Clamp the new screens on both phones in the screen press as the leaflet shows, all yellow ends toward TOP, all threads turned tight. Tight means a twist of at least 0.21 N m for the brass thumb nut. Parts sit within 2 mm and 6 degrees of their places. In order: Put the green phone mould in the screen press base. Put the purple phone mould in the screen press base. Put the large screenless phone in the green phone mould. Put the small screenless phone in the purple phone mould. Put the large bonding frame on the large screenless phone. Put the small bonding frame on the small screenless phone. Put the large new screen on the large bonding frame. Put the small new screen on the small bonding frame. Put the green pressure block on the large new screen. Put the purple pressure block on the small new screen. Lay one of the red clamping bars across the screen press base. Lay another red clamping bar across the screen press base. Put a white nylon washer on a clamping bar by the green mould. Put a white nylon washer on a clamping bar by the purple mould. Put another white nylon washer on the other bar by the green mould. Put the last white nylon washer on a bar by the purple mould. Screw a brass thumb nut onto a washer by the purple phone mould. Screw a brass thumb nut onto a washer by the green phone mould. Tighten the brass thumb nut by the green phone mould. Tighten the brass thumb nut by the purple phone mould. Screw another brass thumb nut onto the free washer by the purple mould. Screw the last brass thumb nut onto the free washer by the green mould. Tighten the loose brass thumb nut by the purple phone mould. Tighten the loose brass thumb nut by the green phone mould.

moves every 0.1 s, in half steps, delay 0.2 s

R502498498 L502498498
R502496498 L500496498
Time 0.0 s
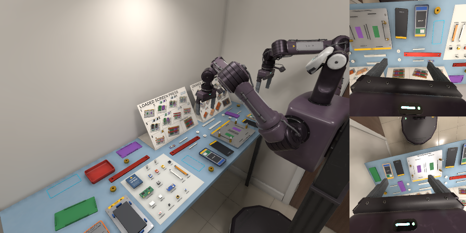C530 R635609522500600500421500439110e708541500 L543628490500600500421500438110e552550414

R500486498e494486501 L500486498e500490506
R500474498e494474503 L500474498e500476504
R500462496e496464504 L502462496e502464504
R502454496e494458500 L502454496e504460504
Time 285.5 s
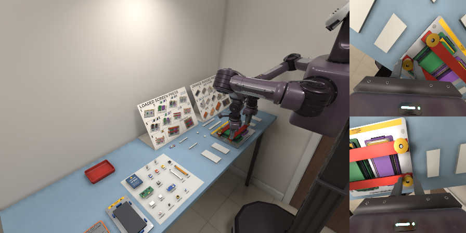C530 R626674526500600500588500548027e688573548 L587674487500600500535500594029e553560437

R500500500500608500500 L502500494500608500500
R500500500500608500500e500514498 L500500494500608500500e509484511
R500500500500608500500 L500500494500608500500e502496502
R500500500500608500500 L500500494500608500500e502500502
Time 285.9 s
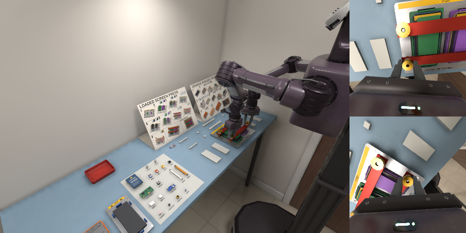C530 R625674526500600500595500468027e690577548 L587674487500600500593500537029e556555440

R500500500500608498500 L500500494500606500500e502500502
R502500500500608498500 L500500494500608500500e502504502
R502500500500608500500 L500500494500608500500e502504502
R502500500500608500500e496498500 L500500494500608500500e498504500
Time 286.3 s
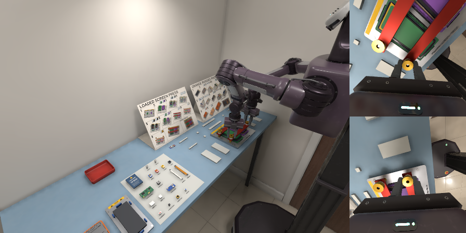C530 R625674526500600500540500408027e691580547 L587674487500600500590500456029e556554440

R502500498500608500500 L500500494500608500500e498506500
R502500498500608500500 L499500494502606500500e500504500
R502500498500604500500 L498500496502604500500e500506500
R502500498500588500500 L498500496500590502500
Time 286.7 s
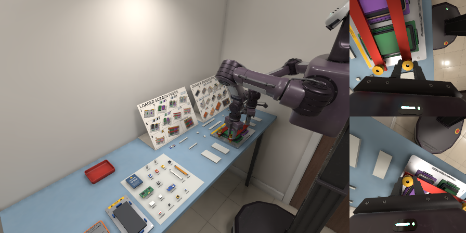C530 R625674526500600500459500409027e692581547 L587674487501600500529500404029e556554440

R500500498500570500511 L498500496500568502510
R500500498500540500500 L498500496500538502509
L498500496500512500500
hold
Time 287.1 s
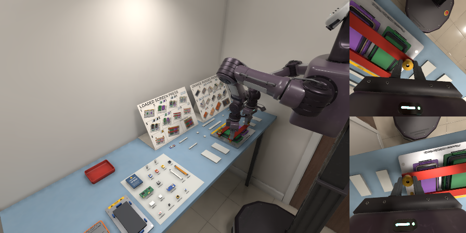C530 R625674526500600500419500441027e692583547 L587674487500600500477500403029e557553441

R500498496 L500498498
hold
R500498496500496500500 L502498498500496500500
R500498498500472500500 L502498498500472500500
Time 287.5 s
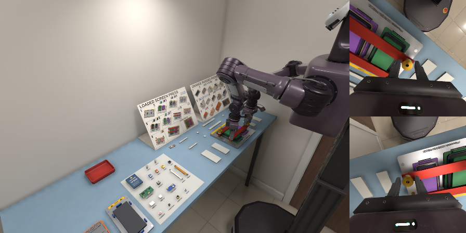C530 R626674526500600500419500441038e693583547 L587674487500600500477500403038e557552441

R500498498500444500500e490486503 L500498498500444500500
R498498498500418500500 L498500498502418500500
R498498496500400500500 L498500496500400500500
R500498496500394500500 L500498496500394500500
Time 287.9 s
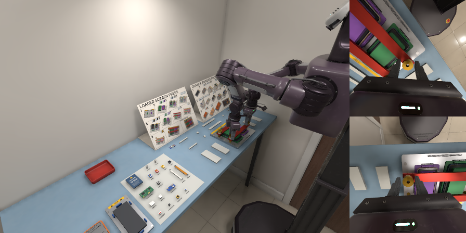C530 R625674526500600500448500415038e692581547 L587674487500600500516500401038e555556439

R502498496500392500500 L502498498500394500500
R502498498502392500500e488482503 L500500498500392500500
R500498498502392500500 L500500498500392500500
R500498498500392500500 L500500496500392500500
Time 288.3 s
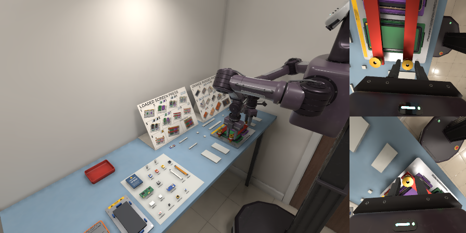C530 R626674526500600500528500404038e690578548 L587674487500600500584500445038e552564435

R500498498500392500500 L500500496500392500500
R500498498500394500500e488480503 L500498498500392500500
R500498496500392500500 L502498498500392500500
R500498498500392500500 L500500498500392500500e499524492
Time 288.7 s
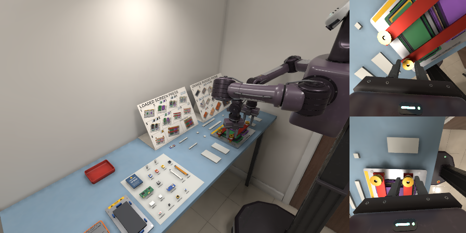C530 R625674526500600500590500455038e689575548 L587674487501600500597499525038e550571432

R500500496500392500500 L500500498500394500500
R500498498500392500500 L500498498500394500500
R502498498500392500500 L500498498500392500500e502520496
R500498498500392500500 L500500496500392500500e502504502
